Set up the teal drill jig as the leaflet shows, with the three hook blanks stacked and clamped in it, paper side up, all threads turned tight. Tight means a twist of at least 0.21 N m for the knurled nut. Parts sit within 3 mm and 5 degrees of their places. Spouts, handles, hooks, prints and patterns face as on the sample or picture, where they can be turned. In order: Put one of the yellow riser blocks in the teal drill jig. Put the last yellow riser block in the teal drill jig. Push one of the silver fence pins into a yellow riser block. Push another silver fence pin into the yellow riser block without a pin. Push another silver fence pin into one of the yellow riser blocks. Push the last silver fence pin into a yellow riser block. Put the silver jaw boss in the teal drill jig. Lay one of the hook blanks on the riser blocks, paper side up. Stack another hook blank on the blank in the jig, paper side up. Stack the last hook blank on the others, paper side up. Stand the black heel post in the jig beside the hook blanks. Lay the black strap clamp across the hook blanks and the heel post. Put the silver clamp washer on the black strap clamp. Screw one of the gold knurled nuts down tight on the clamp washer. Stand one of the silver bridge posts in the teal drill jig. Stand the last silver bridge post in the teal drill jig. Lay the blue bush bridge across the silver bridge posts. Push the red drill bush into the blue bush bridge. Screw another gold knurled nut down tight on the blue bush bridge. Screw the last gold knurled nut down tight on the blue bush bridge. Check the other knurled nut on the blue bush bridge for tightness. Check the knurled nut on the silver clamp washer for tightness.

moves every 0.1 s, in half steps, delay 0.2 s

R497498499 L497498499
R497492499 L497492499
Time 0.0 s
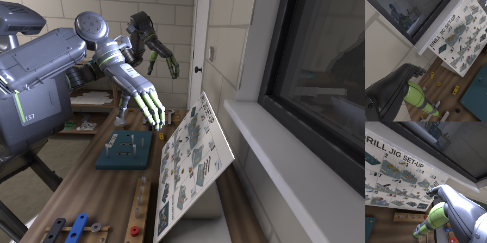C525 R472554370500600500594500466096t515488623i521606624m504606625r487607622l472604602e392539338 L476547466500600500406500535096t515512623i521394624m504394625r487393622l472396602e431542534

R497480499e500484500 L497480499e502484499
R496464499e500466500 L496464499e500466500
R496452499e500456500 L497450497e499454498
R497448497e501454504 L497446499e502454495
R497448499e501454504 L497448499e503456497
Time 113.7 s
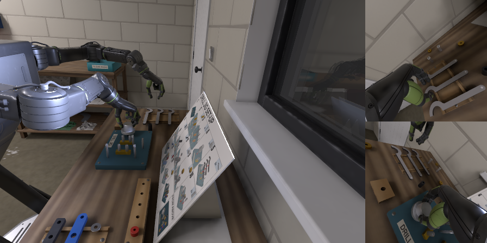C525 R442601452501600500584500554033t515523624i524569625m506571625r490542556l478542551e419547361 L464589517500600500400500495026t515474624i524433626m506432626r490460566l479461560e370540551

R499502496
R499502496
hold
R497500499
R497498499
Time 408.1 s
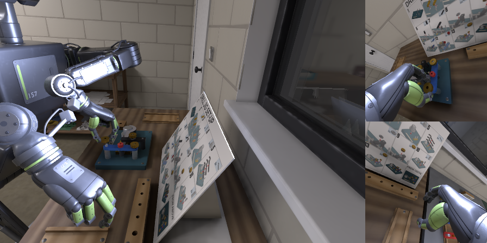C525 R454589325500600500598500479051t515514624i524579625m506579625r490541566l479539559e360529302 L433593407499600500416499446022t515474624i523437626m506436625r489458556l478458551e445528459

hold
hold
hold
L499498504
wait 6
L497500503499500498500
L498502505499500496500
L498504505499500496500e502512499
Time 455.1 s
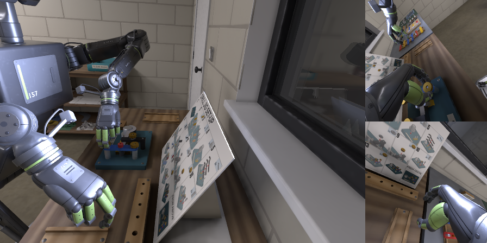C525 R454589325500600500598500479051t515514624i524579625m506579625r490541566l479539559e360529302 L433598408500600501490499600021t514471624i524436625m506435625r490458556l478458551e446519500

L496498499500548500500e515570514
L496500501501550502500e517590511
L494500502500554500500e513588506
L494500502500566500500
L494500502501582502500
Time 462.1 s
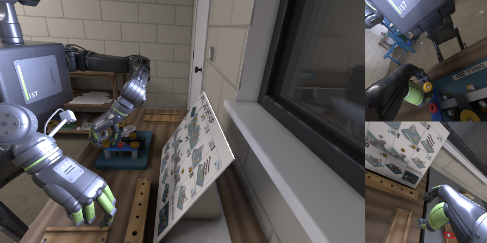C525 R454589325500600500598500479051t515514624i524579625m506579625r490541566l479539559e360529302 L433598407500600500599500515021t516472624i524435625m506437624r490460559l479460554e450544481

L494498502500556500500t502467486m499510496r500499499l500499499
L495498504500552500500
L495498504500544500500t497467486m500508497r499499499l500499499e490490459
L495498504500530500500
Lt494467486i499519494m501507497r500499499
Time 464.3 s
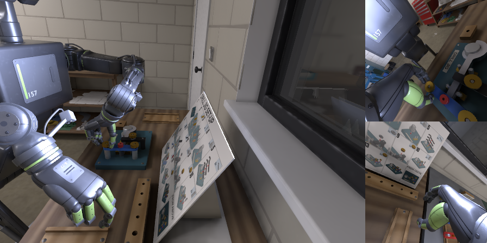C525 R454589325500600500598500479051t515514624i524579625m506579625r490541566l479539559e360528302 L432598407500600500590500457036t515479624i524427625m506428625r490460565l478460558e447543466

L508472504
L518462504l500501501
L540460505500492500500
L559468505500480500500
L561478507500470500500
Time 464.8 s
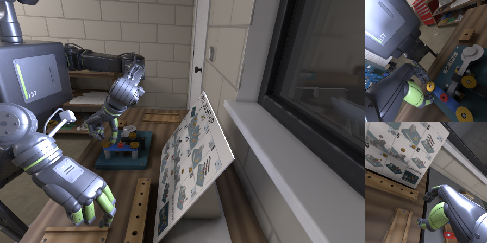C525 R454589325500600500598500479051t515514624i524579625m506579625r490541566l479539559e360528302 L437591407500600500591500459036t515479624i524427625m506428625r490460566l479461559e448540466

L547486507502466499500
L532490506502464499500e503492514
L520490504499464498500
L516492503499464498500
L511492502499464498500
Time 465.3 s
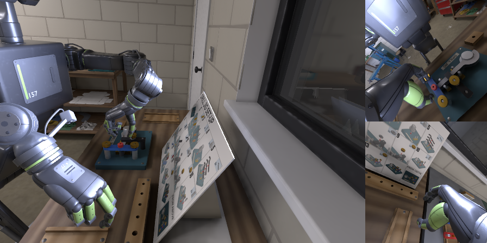C525 R454589325500600500598500479051t515514624i524579625m506579625r490541566l479539559e360529302 L449588408499600501599501489036t515479624i524427625m506428625r490460566l479461560e449538471

L510496505500464500500
L506496504498464501500
L503496503498464501500e504494530
L503496503500464500500
L503496503499464498500
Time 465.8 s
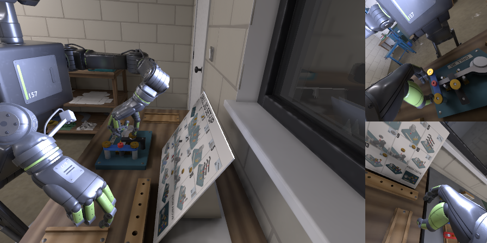C525 R454589325500600500598500479051t515514624i524579625m506579625r490541566l479539559e360529302 L451587408499600500598501520036t515479624i524427625m506428625r490460566l479461560e450538477

L501498504499464498500
L501498504500464500500
L504498505498464501500
L503500503498464501500
L503500503500464500500e498490530
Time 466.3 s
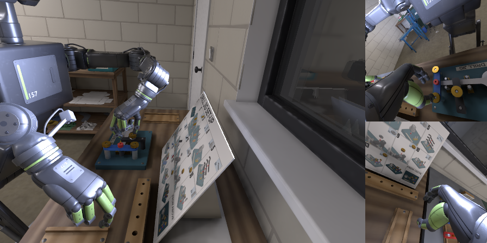C525 R454589325500600500598500479051t515514624i524579625m506579625r490541566l479539559e360529302 L453586408500600500586500551036t515479624i524427625m506428625r490460566l479461560e450537486

L503502503500464500500
L506500504500464500500
L506502504500464500500
L510504503499466498500
L512508504497470499500
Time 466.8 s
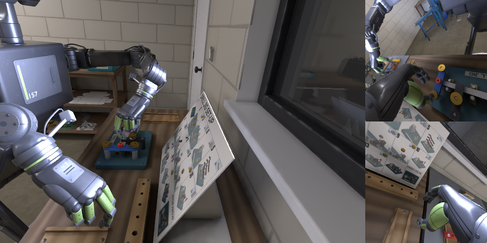C525 R454589325500600500598500479051t515514624i524579625m506579625r490541566l479539559e360529302 L454587408499600500564500577036t515479624i524427625m506428625r490460566l479461560e450536495

L512510504498478501500
L510512505500486500500
L503510503
L501506502
L499502503
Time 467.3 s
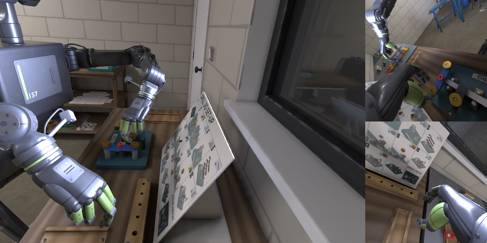C525 R454589325500600500598500479051t515514624i524579625m506579625r490541566l479539559e360529302 L458590409499600500546500589036t515479624i524427625m506428625r490460566l479461560e449536500

hold
hold
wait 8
L499502504t500497500m500501500
L499508504t500493499i499503500m500503500r500500498l500500498
L499516504t500498500i499501500m500501500r499500500l501500500e500504500
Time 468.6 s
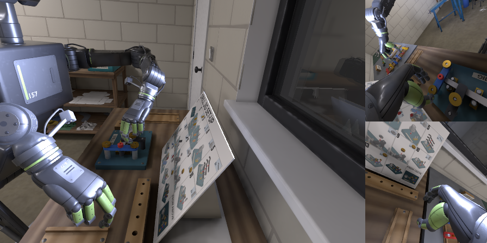C525 R454589325500600500598500479051t515514624i524579625m506579625r490541566l479539559e360529302 L458591409500600500546500589036t515479624i524427625m506428625r490460566l479461560e449537500

L499522504t499502500r500500501e500506500
L499524504l500500501
L499520504i501500500m500499500
L499512503
L499506503
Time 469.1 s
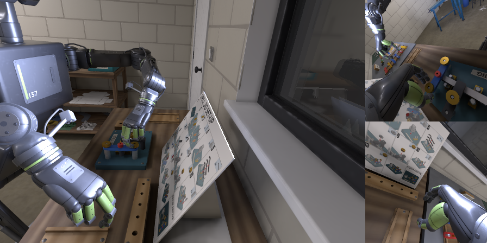C525 R454589325500600500598500479051t515514624i524579625m506579625r490541566l479539559e360528302 L458597409500600500546500589034t515478624i523429625m506429625r490460566l479461560e449539501

hold
hold
hold
Lt500489500i500511500m500511500
Lt501492499i499503500m500503500r500500499l500500499
Lt500497500i499503500r499500500l501500500
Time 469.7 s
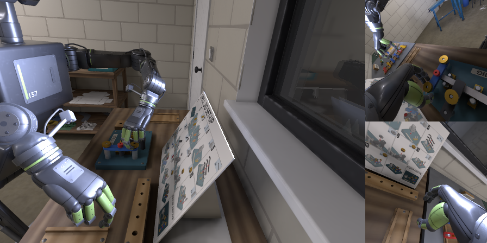C525 R454589325500600500598500479051t515514624i524579625m506579625r490541566l479539559e360528302 L458598409500600500546500589029t515476624i524431625m506431625r490460566l479461560e449540500

Lt501493498i499505498m500505498
Lt502479494i499513497m500513496r500500498l500499498
Lt503475491i498515496m499515495r500500497l500500497
Ll501500497
Lt503475491r500500497l501499498
Lt503473490i498515495m500514494r500500497l501499498
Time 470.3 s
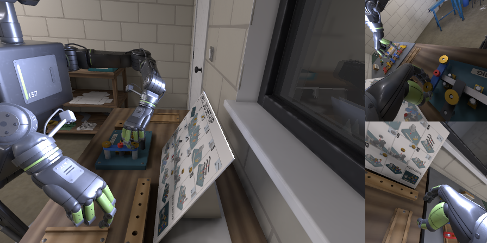C525 R454589325500600500598500479051t515514624i524579625m506579625r490541566l479539559e360528302 L458598409500600500546500589021t515471624i524435625m506434625r490460564l479461557e449540500

Lt503470487i498517494m500516493l500500498
L499498503499506498500t504468486i497518493m500517492r500500497l500500498
L499498503499520498500l500500498
L498498501500534500500t504468486r500499497l500499498
L500498500500546500500t503467485i497519493m500518492l500499498
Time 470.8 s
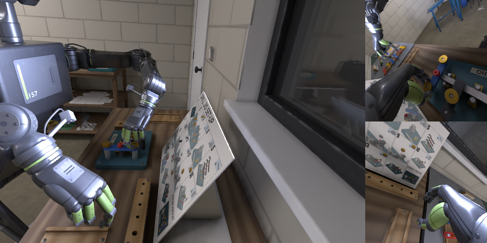C525 R454589325500600500598500479051t515514624i524579625m506579625r490541566l479539559e360528302 L458598409500600500549500587020t515470624i524435625m506434625r490460560l479460554e449540500

L500498500500554500500t501467485m500517493r500499498e506508443
L498498501502556499500t498467485m500516493r500499499l500499499
L499498503502552499500t495467485m499514494
L497498503500544500500
L497496503500530500500t491468486m500512495r500499499
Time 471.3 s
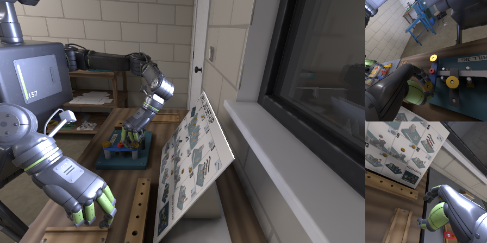C525 R454589325500600500598500479051t515514624i524579625m506579625r490541566l479539559e360528302 L459598408500600500585500553019t524470624i524434625m506438624r490458557l478458551e450543486

Lt489468486
hold
Lt489470487i497517494m501514494r499499500
Lt489471487i497516494
L501498497499504498500t488472488i498516495
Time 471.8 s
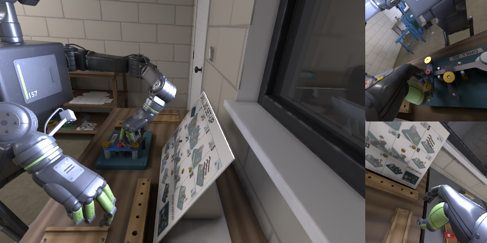C525 R454589325500600500598500479051t515514624i524579625m506579625r490541566l479539559e360528302 L458598409500600500591500542018t522469623i524436625m505436625r490458556l478458551e450544483

L501498496499510498500t487472488i498515495m500514494
L502498495499518498500t486472488
L502498493498522501500i497514495
L501498491498522501500t485473488
L501498489499520498500
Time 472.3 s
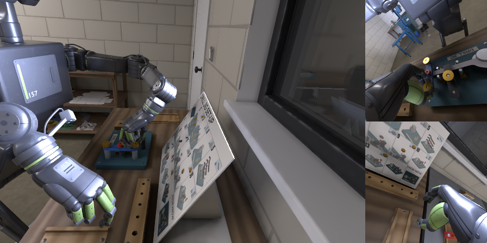C525 R454589325500600500598500479051t515514624i524579625m506579625r490541566l479539559e360528302 L458598409500600500594500534019t522469624i525436625m505436625r489457556l478458551e450544480

L501496489499514498500
Lt484472487
hold
Lt498473489i497518494
Lt515485495i496519494m500511495
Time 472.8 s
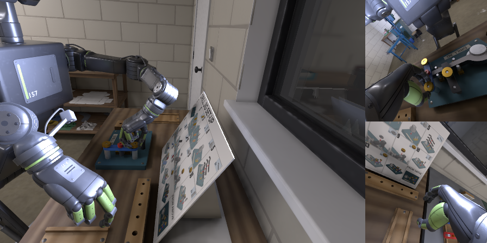C525 R455589325500600500598500479051t515514624i524579625m506579625r490541566l479539559e360528302 L458598408499600500598501522012t503464620i525435625m506438624r489457556l478458551e449544475

L507494502t513494500i496514496m500508497
L508488499t509508505i497504498m500499500r500502504l501501503e499486496
L510480499t507524508i499494500m500489502r501504506l501503505
L509476501t505530508i500490500m500485502r500501505l500502504
L503476503t504528506i501490501r500500503
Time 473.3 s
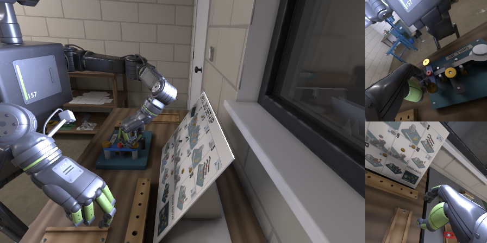C525 R454589325500600500598500479051t515514624i524579625m506579625r490541566l479539559e360529302 L458596406499600500598501521002t512455619i523436625m506439624r490459560l479460554e449543473

L497480503t502512502i500495501r500500502l500500502
L495484504t501503500i500499500r500501503
L496488506r500500502l501500502
L498492505r500500502l501500502
hold
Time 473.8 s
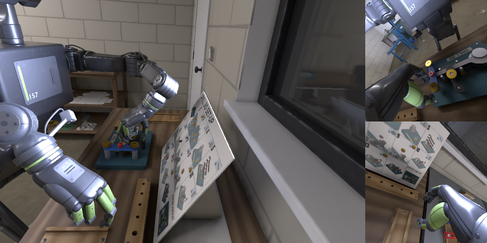C525 R454589325500600500598500479051t515514624i524579625m506579625r490541566l479539559e360529302 L458591407500600500598500522036t515479624i524428625m506427625r490460565l478461558e449540474

Lr500500501
L499498503l500500501
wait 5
L498498505499498498500
L498500505499494498500
L498502505500486500500
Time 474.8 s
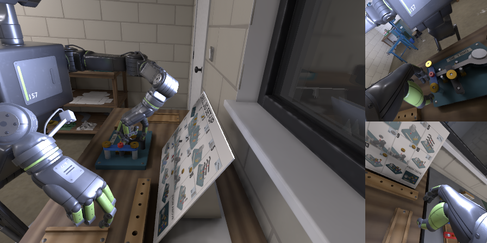C525 R454589325500600500598500479051t515514624i524579625m506579625r490541566l479539559e360529302 L458591407500600500597500523036t515479624i524428625m506427625r490460566l479461560e449540475

L498502505500478500500
L498502507500472500500
L498504507498468501500
L499506504498464501500
L499504504500464500500e501498535
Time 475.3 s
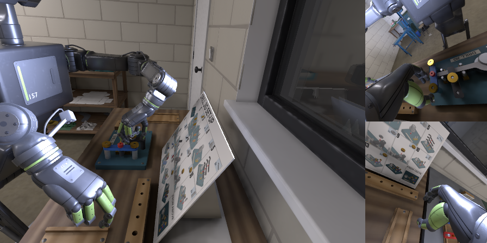C525 R454589325500600500598500479051t515514624i524579625m506579625r490541566l479539559e360529302 L459592408500600500590500543036t515479624i524428625m506427625r490460566l479461560e450541482

L498504505500464500500
L497506503499464498500
L498510505499466498500
L498508505498470501500e499496528
L499508504498476501500
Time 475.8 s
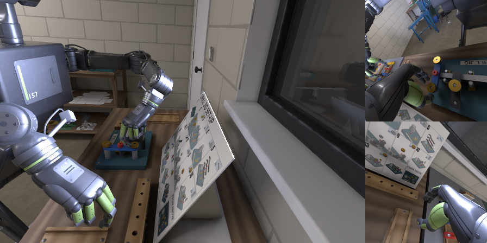C525 R454589325500600500598500479051t515514624i524579625m506579625r490541566l479539559e360529302 L459594408501600500573499568036t515479624i524428625m506427625r490460566l479461560e450541490

L499510503500484500500
L499512503500492500500
L497508503
hold
hold
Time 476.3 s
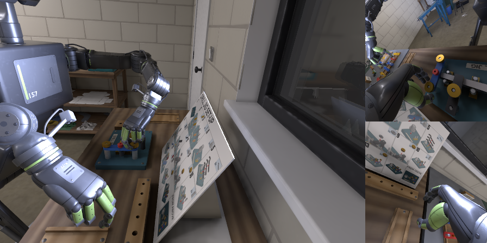C525 R454589325500600500598500479051t515514624i524579625m506579625r490541566l479539559e360529302 L459597409500600500561500579036t515479624i524428625m506427625r490460566l479461560e450541495

hold
Lt500488500i500512500m500512500
hold
Lt500497499i500502499m500502499
Lt501488496i498505497m499503497r500500498l500500498
Lt503474490i498512495m499509495r500500497l501500497
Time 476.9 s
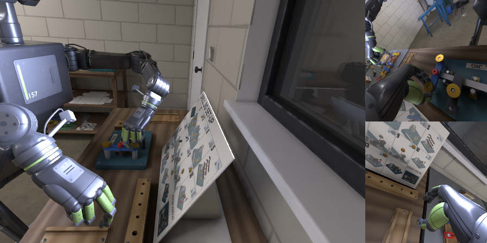C525 R454589325500600500598500479051t515514624i524579625m506579625r490541566l479539559e360529302 L458598409500600500562500579024t515473625i524433626m507435626r490460566l479461560e450541496

Lt504467486i498517494m499514494r500500497
Li498518494r500500497l501499497
Lt504467486i497520494m500516494r500500497
L498496501r500500497l500500498
Lr500500497l500500498
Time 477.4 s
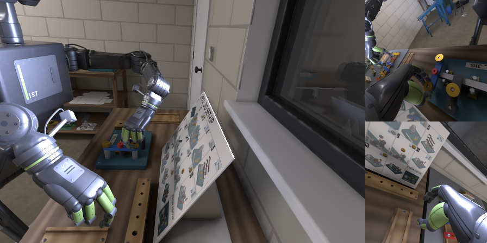C525 R455589325500600500598500479051t515514624i524579625m506579625r490541566l479539559e360529302 L459598409500600500562500579020t515470623i525434625m506435624r490460562l479460556e450541496

L498498501500506500500t504466485l500500498
L498498501500518500500i496518493m499514493r500499497l500499498
L498498501500530500500t503467486m499514494l500499498
L498498501500542500500
L498498501500548500500m500512495r500499499l500499499
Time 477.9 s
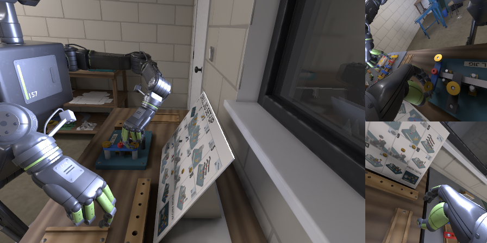C525 R454589325500600500598500479051t515514624i524579625m506579625r490541566l479539559e360529302 L459598409500600500571500571020t517471624i524434625m506437624r490459557l478459552e450543492

L496498501500550500500
L496498501500546500500t496467485i498520493r499498499e499496448
L494496502500538500500
L495496504499526498500t491468486m500509496
L495496504500514500500
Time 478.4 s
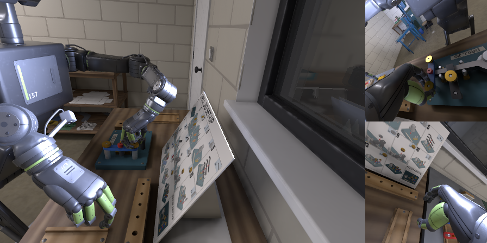C525 R455589325500600500598500479051t515514624i524579625m506579625r490541566l479539559e360529302 L459598408500600500593500537019t524470624i524433625m505439624r490458556l478458551e450543480

hold
Lt496470487m501506497
Lt495471487i497520493
L494496506502504499500t496468485i497522492m501507496
L494496506502512499500t496467485
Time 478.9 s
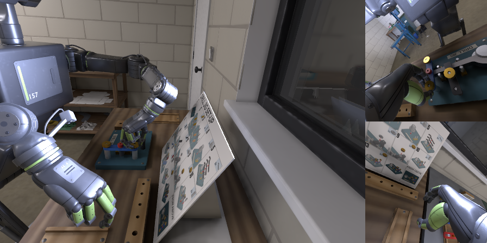C525 R455589325500600500598500479051t515514624i524579625m506579625r490541566l479539559e360529302 L459598408500600499595500532019t518470624i524432625m505440624r490457556l478458551e450543479

L495496510500518500500t506469487i497525492m500510496
L498498513500520500500t513481492i498520494m499510496
L505500515502516499500t512486494i498518494m499513495
L509500514502512499500t510490496
L510502516501508497500t509493498i499515495m499512495
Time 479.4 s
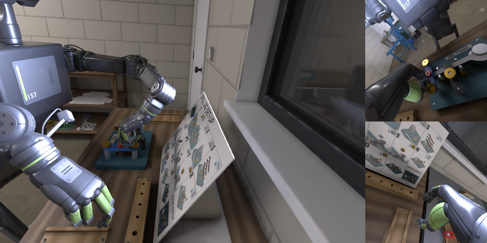C525 R454589325500600500598500479051t515514624i524579625m506579625r490541566l479539559e360529302 L457597407500600499598501518000t508448616i523440625m506441624r490457556l478458551e449544475

Lt509497500i500513496m499510496
Lt508501502i499511497m499508497
L510502516504498499500t508504504i499509498m500506498
Lt508508504i499507498m499504498
Lt508510505i499505498m499503499
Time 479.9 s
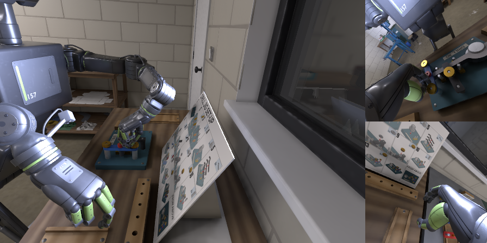C525 R454589325500600500598500479051t515514624i524579625m506579625r490541566l479539559e360529302 L456597407500600498599500513000t508449617i524440626m507441625r490457556l478458551e449544474

L511500515t506512505i499504499m500502499
L512492511t505518506i500498499m500496500r500501502l501501503
L511484509t504526506i500491499m500490500r500502505l501503505
L509480508t504526505i500491499m500488500r500502509l500502504
L502478506t507521503i500491500
L496476506t505508501i500496500r500500504l500500502
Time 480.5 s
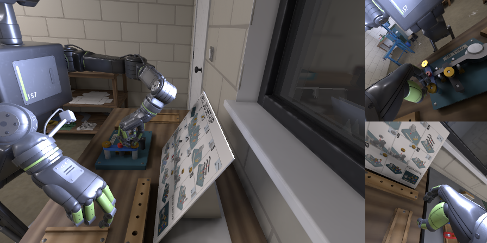C525 R455589325500600500598500479051t515514624i524579625m506579625r490541566l479539559e361529302 L458595408500600500599500514019t510467623i524434625m506433625r490459560l479461555e449542473

L489476517499502498500t503502500r500500502
L485480537500506500500t500499500l501500502e503484535
L484486552500508500500l501500502
L483492561500510500500
L481498557500510500500
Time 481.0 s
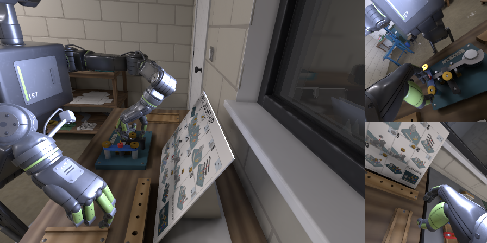C525 R454589325500600500598500479051t515514624i524579625m506579625r490541566l479539559e360530302 L457590411501600500599499512037t515479624i524428625m506427625r490460566l478461558e450539478

L483506550501508502500l500500501
L486510534501506502500
L492508520
L496506508
hold
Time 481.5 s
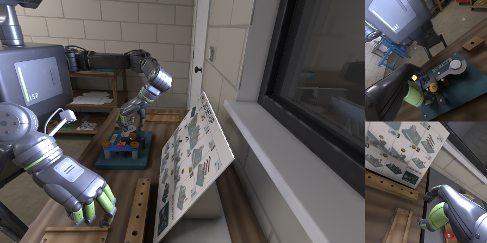C525 R454589325500600500598500479051t515514624i524579625m506579625r490541566l479539559e360530302 L453591424500600500600500504036t515479624i524428625m506427625r490460566l479461559e450540490

hold
hold
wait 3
L499504503
L499512503
L499520503e501506497
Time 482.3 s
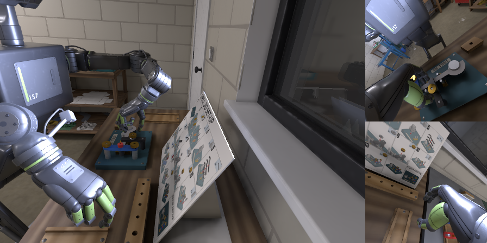C525 R454589325500600500598500479051t515514624i524579625m506579625r490541566l479539559e360530302 L453592425500600500600500504036t515479624i524428625m506427625r490460566l478461560e450540491

L499524503e501504496
L499520503e499508498
L498512501
L498502501
hold
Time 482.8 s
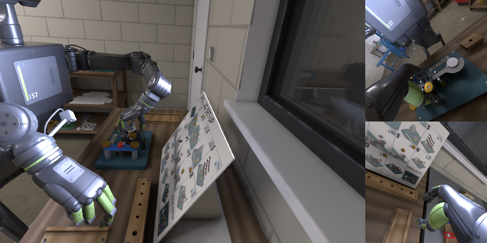C525 R454589325500600500598500479051t515514624i524579625m506579625r490541566l479539559e360530302 L453597425500600500600500504036t515479624i524428625m506427625r490460566l478461560e450542491

hold
Lt500488500i500511500m500512500
hold
Lt500498500i500503500m500502500
Lt501491497i499503499m500502498r500500499l500500499
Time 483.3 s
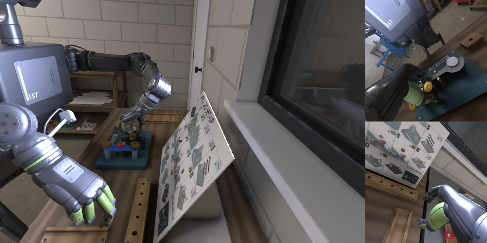C525 R454589325500600500598500479051t515514624i524579625m506579625r490541566l479539559e360529302 L453597425500600500600500504025t515473625i524433626m506434626r490460566l478461560e450543491

Lt503476491i498510496m499508495r500500497l501500497
Lt504465485i497517494m499515493
Lm499515493r500500497l501499497
Lt505466485i497520493m500517493r500500497
Lr500500497l500500498
